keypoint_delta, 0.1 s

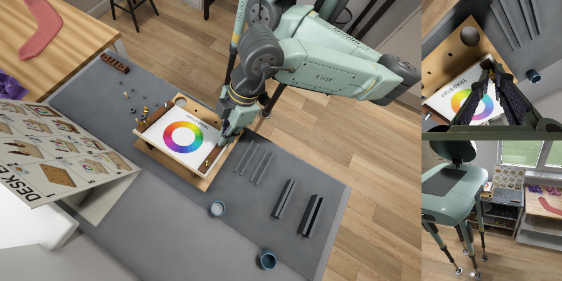R 62 483 211, -14 97 -22, 37 -15 -92, 11. Base. Camera 1375, 4 92 38, 100 -5 0

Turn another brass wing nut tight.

R500500500504498490496501510
